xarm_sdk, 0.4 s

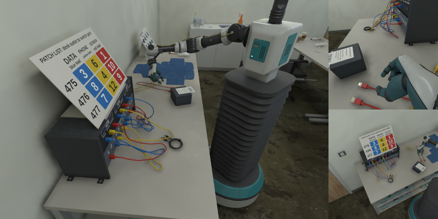R 344 -511 77, -31 56 -77, 88 47 -2, 13, tips 14 27 124, 15 67 126, 7 43 74, -10 40 66, -21 39 59. Base. Camera 1059 454 683, -50 -65 -58, -79 61 0
arm.set_servo_cartesian([343.8, -510.5, 76.8, -178.5, -39.7, 116.8])
arm.set_gripper_position(119)
arm.move_thumb(14.2, 26.8, 124.1)
arm.move_index(15.1, 67.3, 125.7)
arm.move_middle(6.5, 43.3, 74.3)
arm.move_ring(-9.5, 40.1, 65.8)
arm.move_little(-21.1, 38.6, 59.3)
base.move(0.0, 0.0, 0.0)

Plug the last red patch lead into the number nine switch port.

arm.set_servo_cartesian([332.9, -510.9, 44.9, -180.2, -40.3, 121.1])
arm.set_gripper_position(120)
arm.move_thumb(14.2, 26.7, 124.0)
arm.move_index(14.7, 67.6, 125.2)
arm.move_middle(6.4, 43.5, 73.7)
arm.move_ring(-9.6, 40.1, 65.7)
arm.move_little(-21.0, 38.9, 58.8)
base.move(-0.3, 0.0, 0.0)
